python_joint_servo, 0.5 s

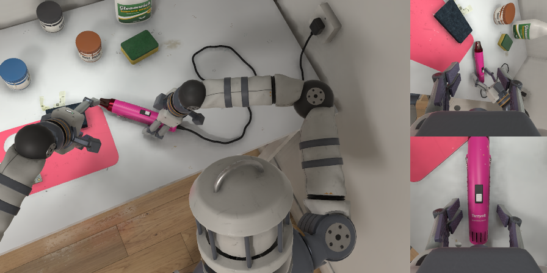R joints 130 25 69 94 96 55 -160, 505 -30 20, 23 27 -94, 75 -66 0, 77. L joints 143 53 76 103 110 59 -90, 507 145 175, 38 -46 -80, 54 -59 60, 78. Torso joints 361. Camera 101 176 1131, 26 -26 -93, -42 -90 14
right.servo_j([2.274, 0.428, 1.201, 1.643, 1.684, 0.959, -2.799])
right.gripper.move(0.077)
left.servo_j([2.504, 0.923, 1.333, 1.798, 1.921, 1.025, -1.562])
left.gripper.move(0.078)
torso.move(0.361)

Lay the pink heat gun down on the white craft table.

right.servo_j([2.395, 0.513, 1.259, 1.726, 1.778, 1.067, -2.818])
